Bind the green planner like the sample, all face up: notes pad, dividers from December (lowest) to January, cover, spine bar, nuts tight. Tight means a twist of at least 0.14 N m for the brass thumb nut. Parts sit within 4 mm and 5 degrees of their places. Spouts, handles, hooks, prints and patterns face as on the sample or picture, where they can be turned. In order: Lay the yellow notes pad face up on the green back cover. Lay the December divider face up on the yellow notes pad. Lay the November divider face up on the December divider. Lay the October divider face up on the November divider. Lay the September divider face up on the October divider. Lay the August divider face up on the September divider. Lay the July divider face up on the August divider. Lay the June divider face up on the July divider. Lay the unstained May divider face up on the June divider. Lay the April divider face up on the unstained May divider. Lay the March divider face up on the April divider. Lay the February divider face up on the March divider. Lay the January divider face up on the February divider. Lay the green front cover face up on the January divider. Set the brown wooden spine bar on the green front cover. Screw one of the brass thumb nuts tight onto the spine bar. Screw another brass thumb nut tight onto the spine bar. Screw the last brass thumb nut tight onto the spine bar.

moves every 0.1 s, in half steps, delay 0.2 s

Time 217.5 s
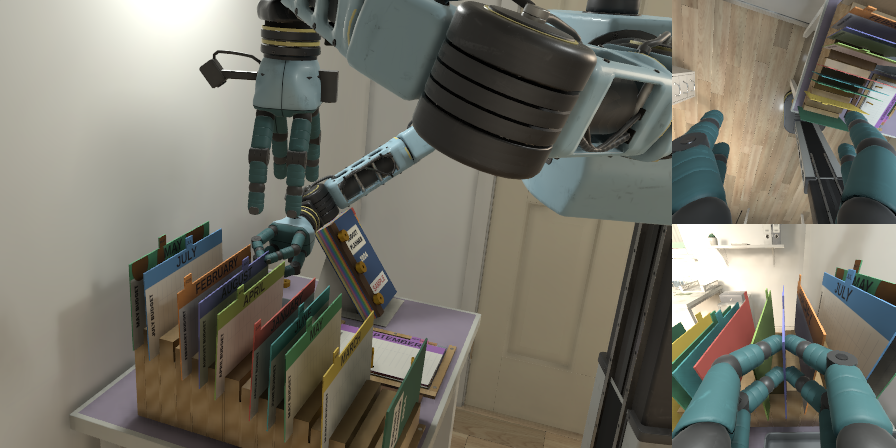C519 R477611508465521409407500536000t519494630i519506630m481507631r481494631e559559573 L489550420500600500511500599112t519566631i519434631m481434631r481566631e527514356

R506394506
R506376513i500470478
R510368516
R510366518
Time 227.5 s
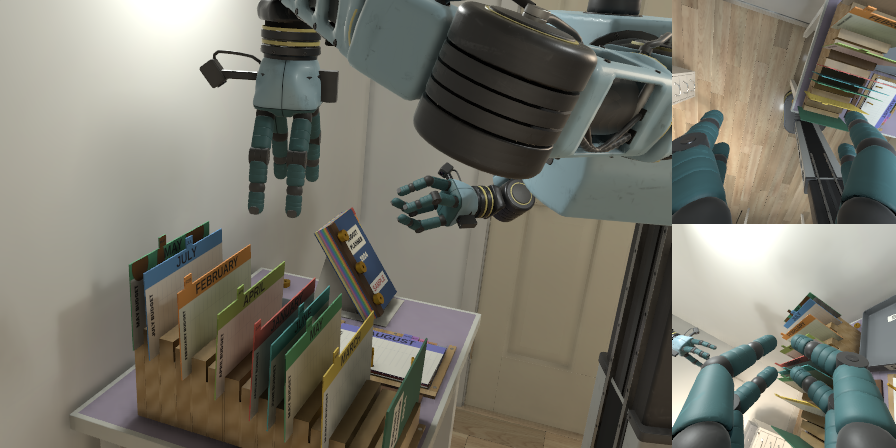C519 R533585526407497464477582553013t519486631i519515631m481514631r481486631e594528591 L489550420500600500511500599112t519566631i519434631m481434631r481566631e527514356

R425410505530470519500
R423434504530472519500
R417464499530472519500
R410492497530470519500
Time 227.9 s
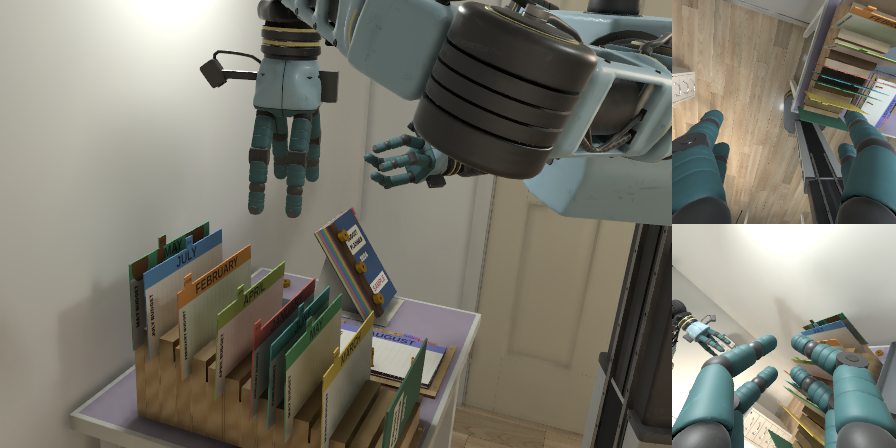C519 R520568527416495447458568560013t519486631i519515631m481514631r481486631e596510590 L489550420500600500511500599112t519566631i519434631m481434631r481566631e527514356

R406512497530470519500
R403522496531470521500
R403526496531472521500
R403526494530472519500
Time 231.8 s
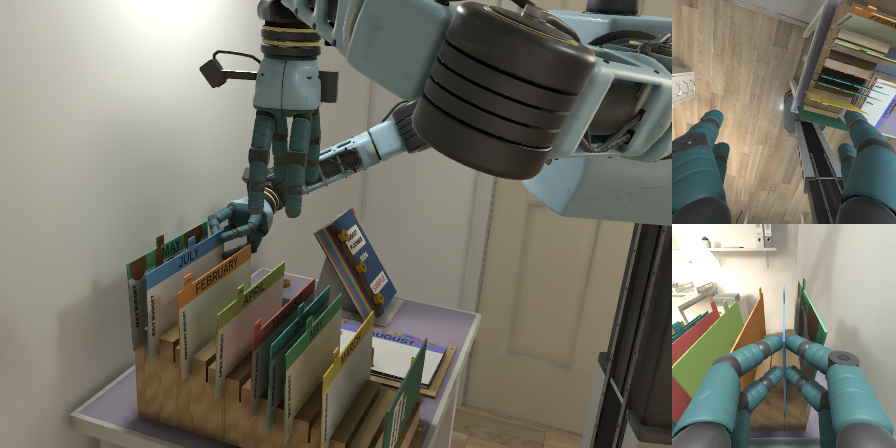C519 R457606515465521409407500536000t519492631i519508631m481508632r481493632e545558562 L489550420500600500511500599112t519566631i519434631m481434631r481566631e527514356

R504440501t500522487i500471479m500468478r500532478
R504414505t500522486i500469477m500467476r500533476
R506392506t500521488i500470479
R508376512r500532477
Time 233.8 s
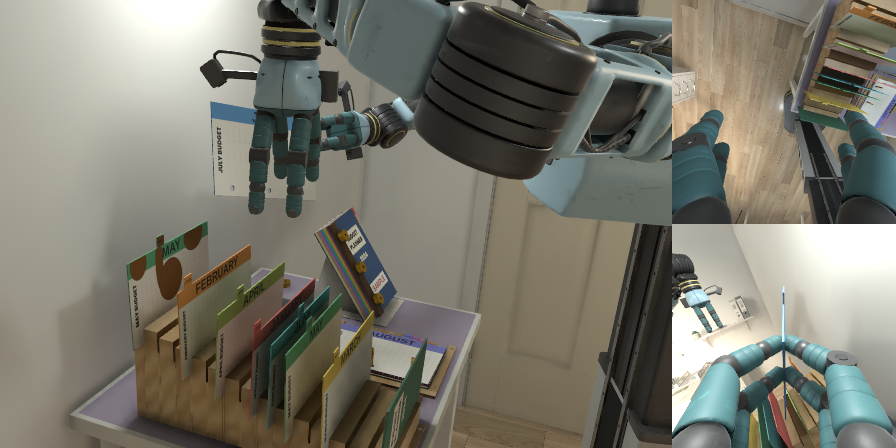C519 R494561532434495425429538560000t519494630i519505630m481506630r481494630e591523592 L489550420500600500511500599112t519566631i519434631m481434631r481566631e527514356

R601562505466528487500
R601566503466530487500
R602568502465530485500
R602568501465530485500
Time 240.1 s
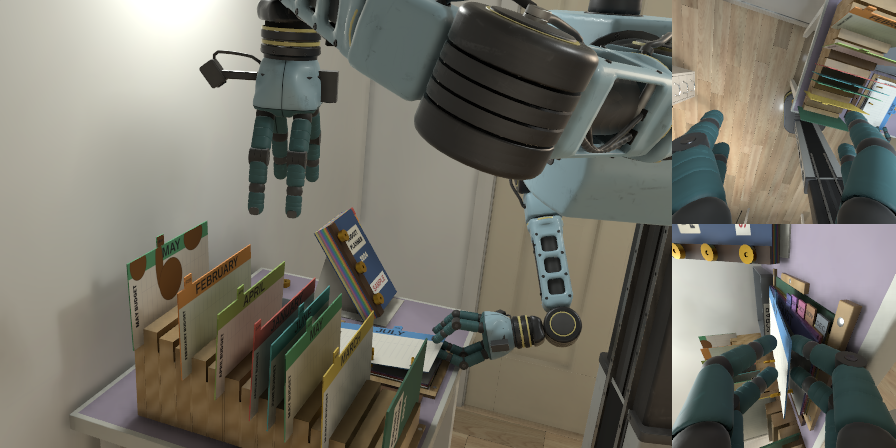C519 R558655527405528516527596494011t519486631i519513630m481514631r481486631e602576561 L489550420500600500511500599112t519566631i519434631m481434631r481566631e527514356

R509498497
R521498493i500504502
R530496489i500504502
R537490485503500501500i500502501
R537478485506496504500i500499500
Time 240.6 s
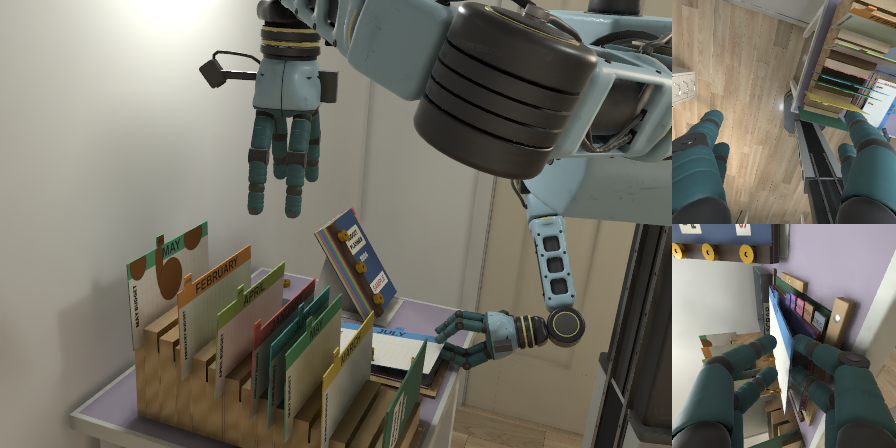C519 R560654527405528516527596494014t519486631i519516631m481514631r481486631e603577560 L489550420500600500511500599112t519566631i519434631m481434631r481566631e527514356

R531456485511490507500i500497499
R521434488517484511500
R505412490522478516500
R491398493527472518500e486460556
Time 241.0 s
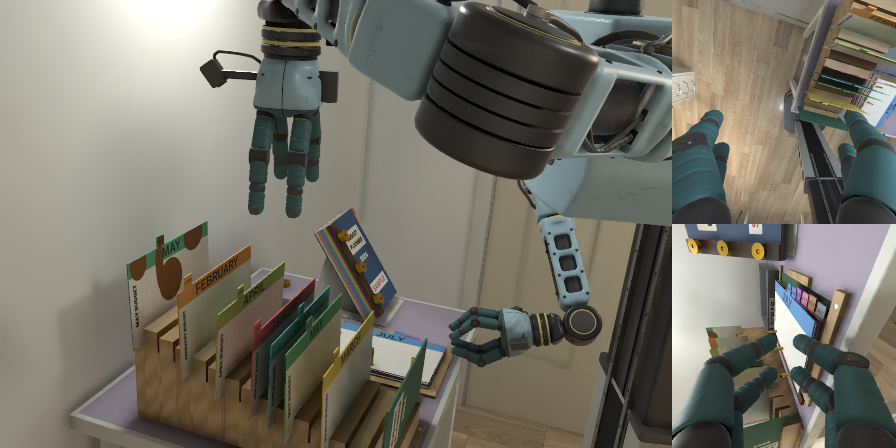C519 R566650524404525514525597499014t519486631i519516632m481514631r481486631e605576560 L489550420500600500511500599112t519566631i519434631m481434631r481566631e527514356

R477396493531470521500
R468398494533468520500
R460404495531468523500
R458406494531468523500
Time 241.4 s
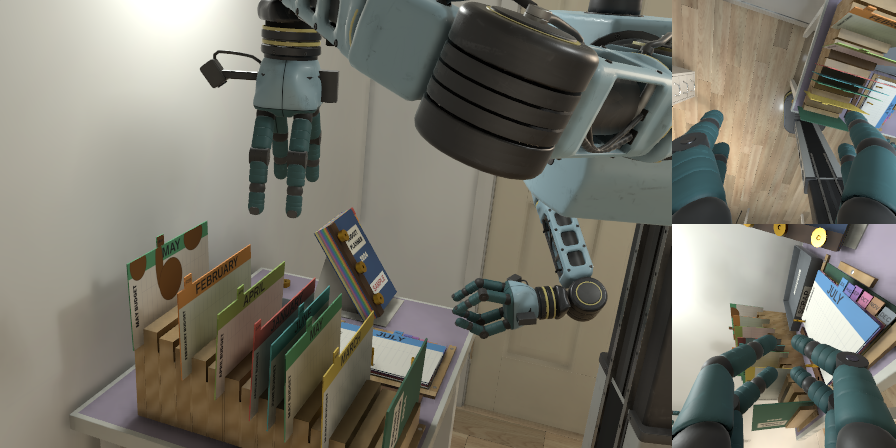C519 R564633522401515502515597517013t519486631i519515631m481514631r481486631e604569569 L489550420500600500511500599112t519566631i519434631m481434631r481566631e527514356

R456408494531468523500
R455408492533468522500
R455408492533468522500
R453406493533468522500
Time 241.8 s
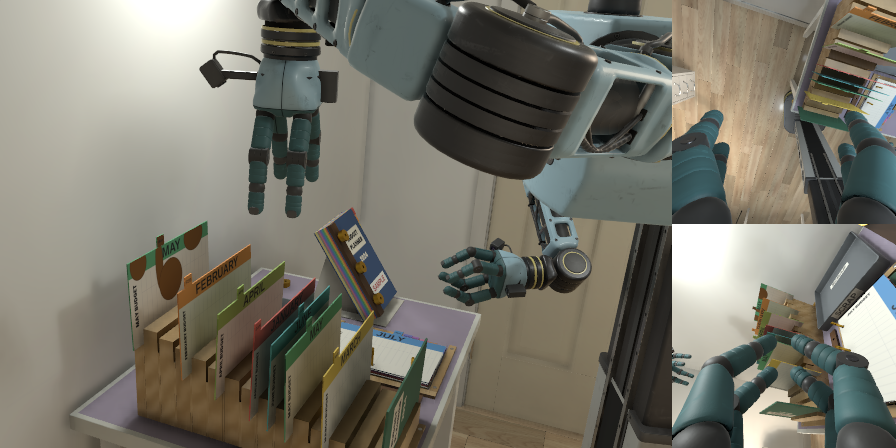C519 R556617521401505485499593537013t519486631i519515631m481514631r481486631e600560578 L489550420500600500511500599112t519566631i519434631m481434631r481566631e527514356

R455406492531468523500
R453406493531466521500
R455408492531466521500
R453412493533468520500
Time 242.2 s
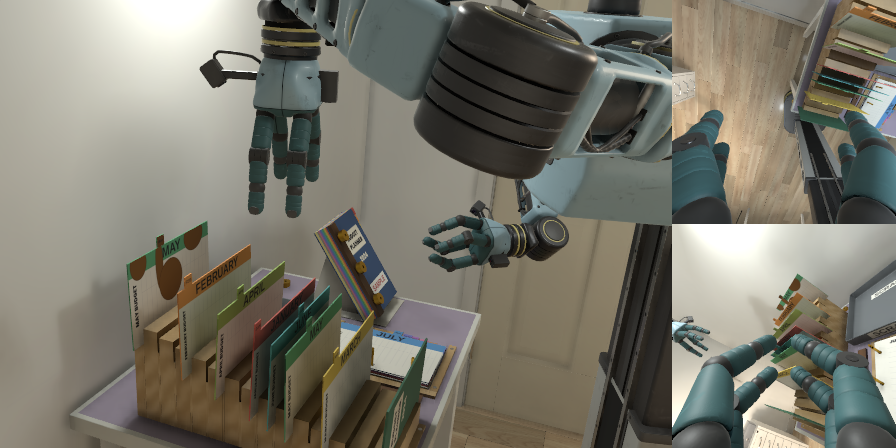C519 R548601519405498467480583552013t519486631i519515631m481514631r481486631e597546586 L489550420500600500511500599112t519566631i519434631m481434631r481566631e527514356

R454426490531468523500
R452444489531468523500
R451470487531468521500
R448492484533470520500
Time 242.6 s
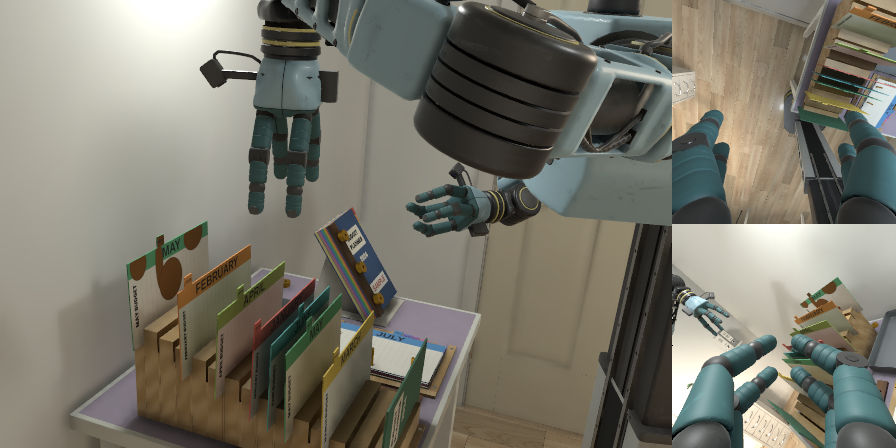C519 R540587517414495449460569560013t519486631i519515631m481514631r481486631e595530591 L489550420500600500511500599112t519566631i519434631m481434631r481566631e527514356

R447508482532470519500
R447518480532470519500
R447520480532470519500
R447522480532468519500
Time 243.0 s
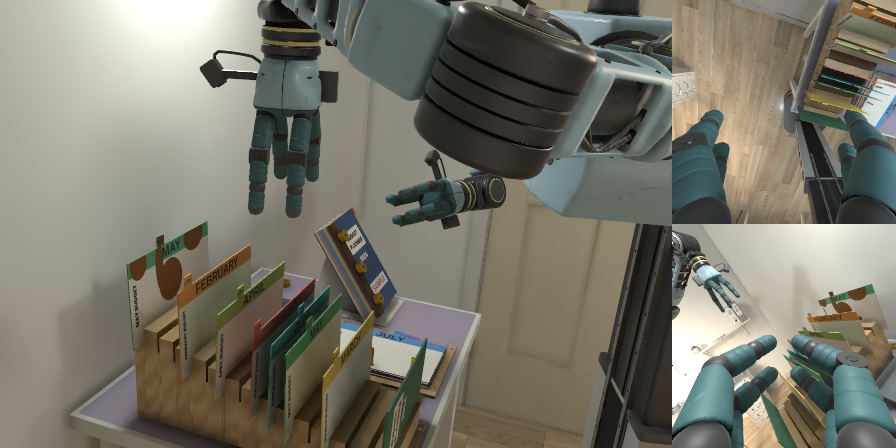C519 R531585514426496433441551562013t519486631i519515631m481514631r481486631e593526591 L489550420500600500511500599112t519566631i519434631m481434631r481566631e527514356

R447522480532468519500
R447522480532470519500
R444522479532470519500
R444522479533470520500
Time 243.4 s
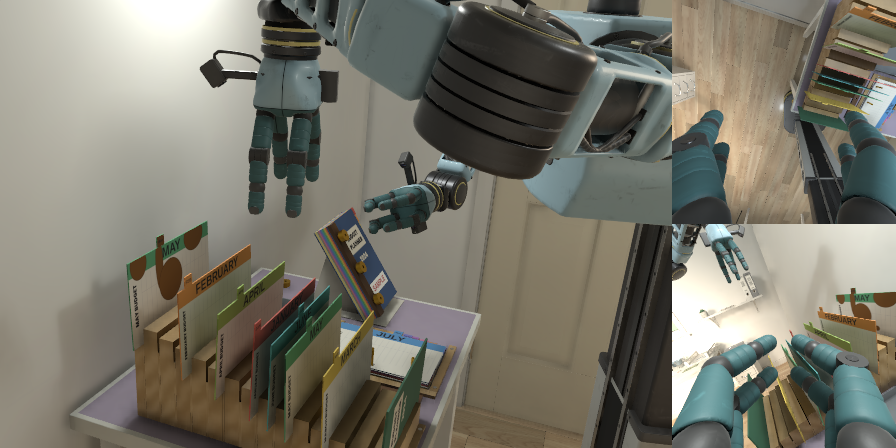C519 R522589511440502420425532557013t519486631i519515631m481514631r481486631e591530591 L489550420500600500511500599112t519566631i519434631m481434631r481566631e527514356

R444522479532470519500
R447524480532472519500
R455532482529476515500
R464542483524480513500
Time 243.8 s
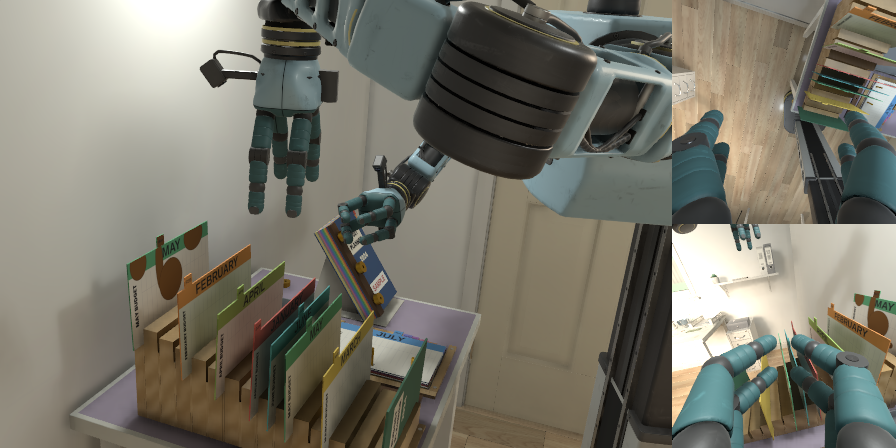C519 R512594507455511411412513546013t519486631i519515631m481514631r481486631e586537590 L489550420500600500511500599112t519566631i519434631m481434631r481566631e527514356

R476556485515486507500e456534483
R487566486510492505500
R494570487
R497568486
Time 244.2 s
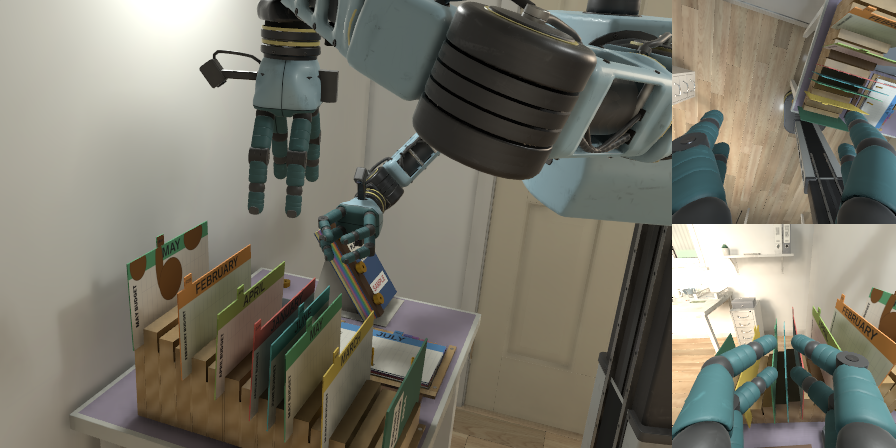C519 R506602504464520409407501537013t519486631i519515631m481514631r481486631e578544587 L489550420500600500511500599112t519566631i519434631m481434631r481566631e527514356

R497558486
R497548484
R496540482
R495536480
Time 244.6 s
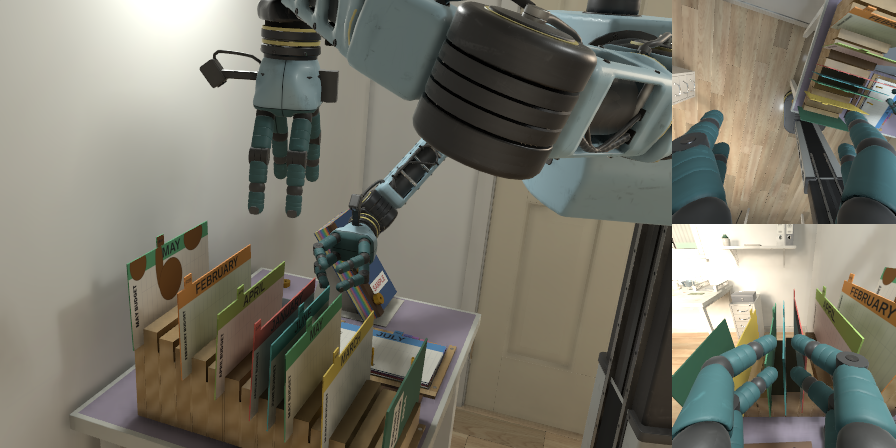C519 R505613502465521409407500536013t519486631i519515631m481514631r481486631e574551584 L489550420500600500511500599112t519566631i519434631m481434631r481566631e527514356

R495532480
R497528484
R498520488
R499512492
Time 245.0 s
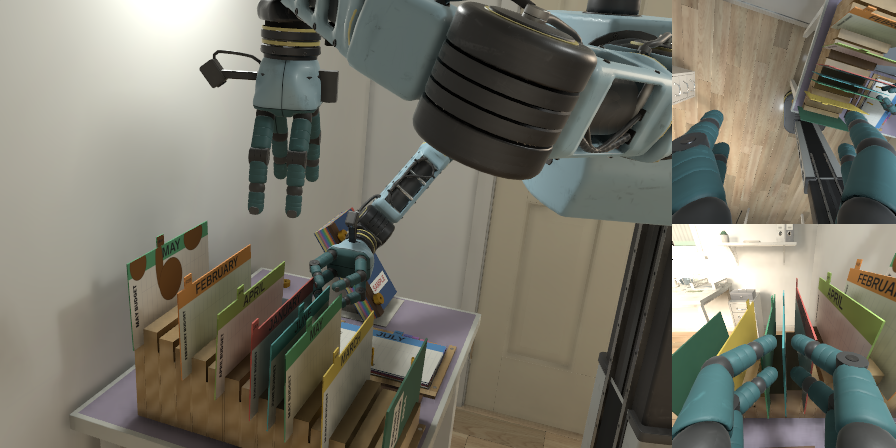C519 R504619499465521409407500536013t519486631i519515631m481514631r481486631e571556580 L489550420500600500511500599112t519566631i519434631m481434631r481566631e527514356

R501506496
hold
hold
hold
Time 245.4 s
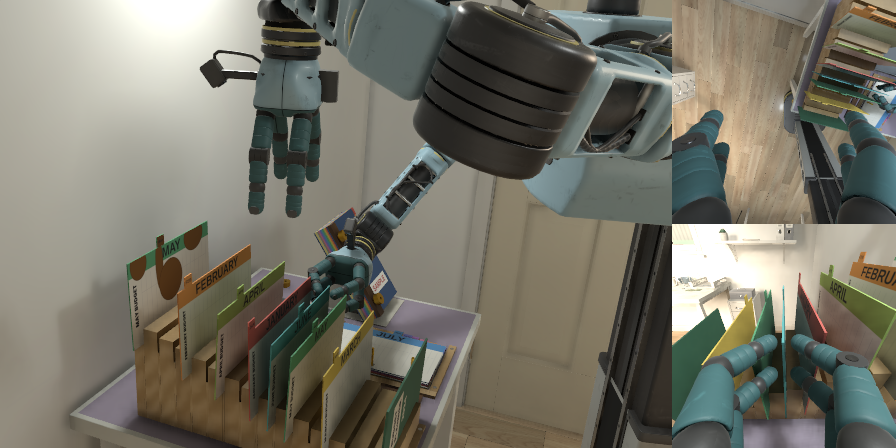C519 R503622498465521409407500536012t519486631i519514631m481514631r481486631e570558578 L489550420500600500511500599112t519566631i519434631m481434631r481566631e527514356

Rt500499501
Rt500504500i500495500m500495500r500504500
hold
Rt500505500i500495500m500495500r500504500
Rt500504500i500495500m500495500r500504500
Rt500504500i500495500m500495500r500504500
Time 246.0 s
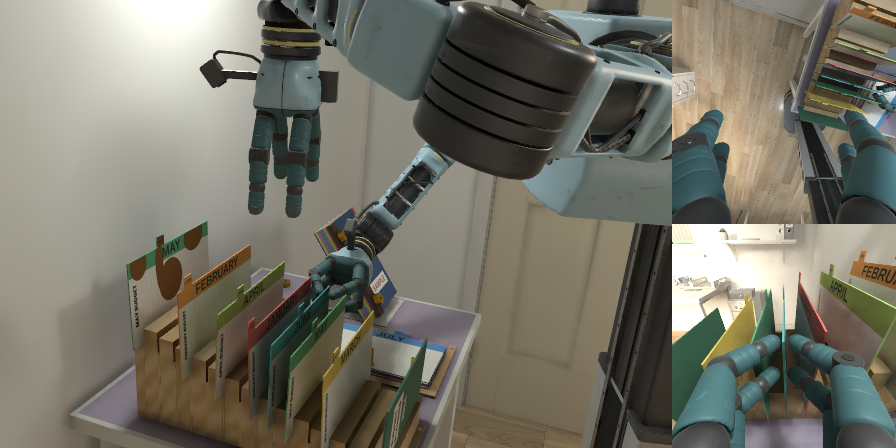C519 R503622497465521409407500536005t519490631i519511631m481511631r481488631e570558578 L489550420500600500511500599112t519566631i519434631m481434631r481566631e527514356

Rt500504500i500495500m500495500r500504500
Rt500499500i500500499m500500499r500504501
Rt500505497i500493496m500492496r500506497
Rt500514492i500479488m500479488r500518489
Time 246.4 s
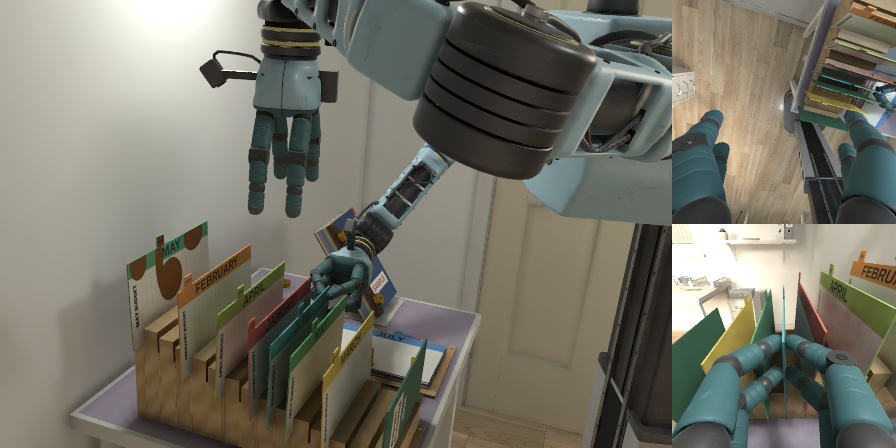C519 R503622497465521409407500536000t519492632i519508632m481508632r481492631e570558578 L489550420500600500511500599112t519566631i519434631m481434631r481566631e527514356

Rt500522488i500469480m500468479r500529480
R502496499t500522487i500467477m500466476r500531478
R502490499
R502476499
R504454501
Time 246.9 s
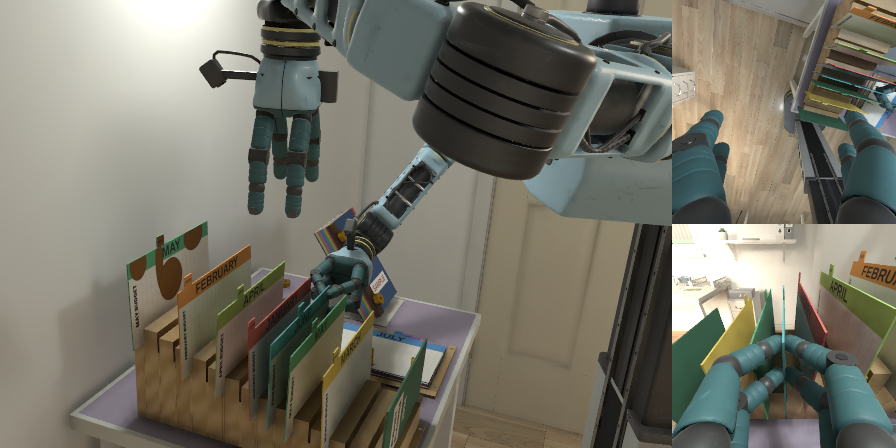C519 R503622497465521409407500536000t519494630i519506630m481506631r481494630e570558578 L489550420500600500511500599112t519566631i519434631m481434631r481566631e527514356

R505430502
R504404505
R505384509
R506372513
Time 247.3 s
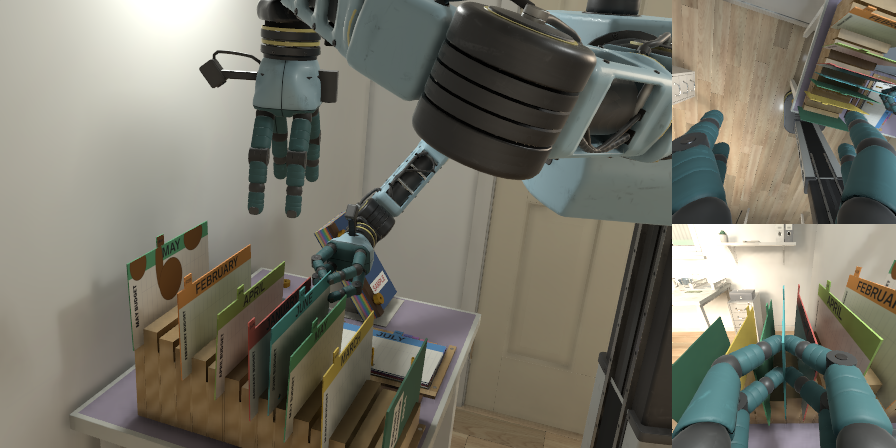C519 R503613498465521409407500536000t519494630i519505630m481506631r481494630e571554581 L489550420500600500511500599112t519566631i519434631m481434631r481566631e527514356

R510366516
R511368519496500499500
R516376522494502500500
R524400528489508498500
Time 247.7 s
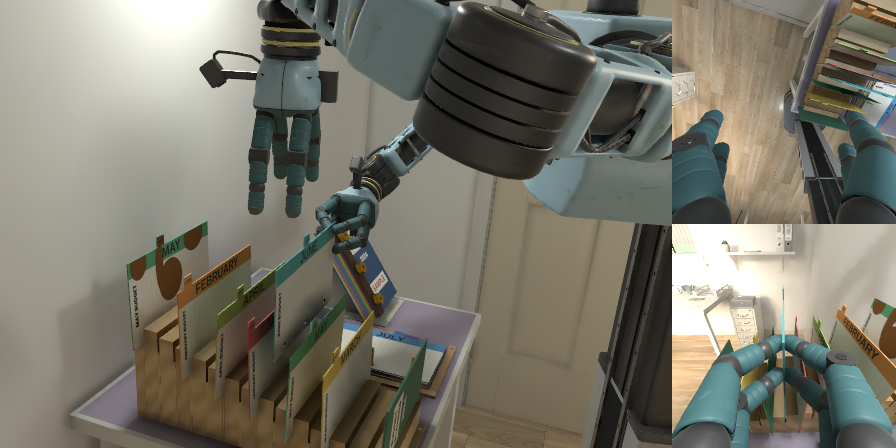C519 R504592500464522409407500537000t519494630i519505630m481506631r481494630e576541588 L489550420500600500511500599112t519566631i519434631m481434631r481566631e527514356

R534426531483512495500
R545458537476518491500
R555484542470524487500
R559500547466528487500
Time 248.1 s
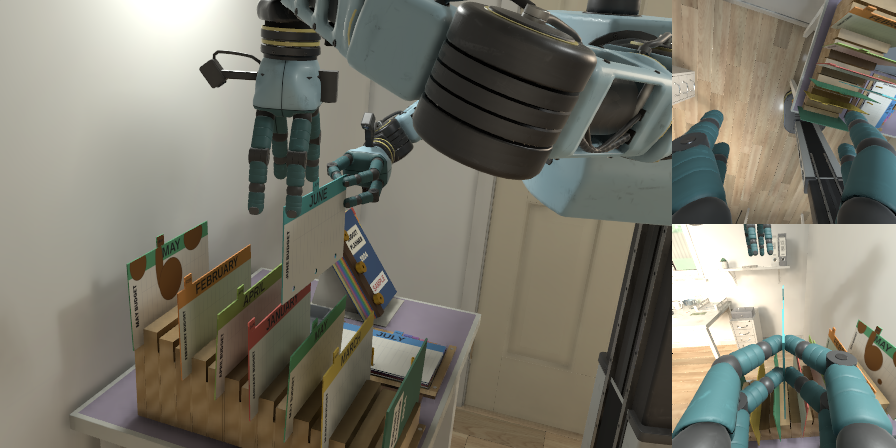C519 R508575505460517410409504541000t519494630i519505630m481506631r481494630e585530591 L489550420500600500511500599112t519566631i519434631m481434631r481566631e527514356

R561506547465530485500
R561508547465530485500
R560510545465530485500
R559514543466530487500
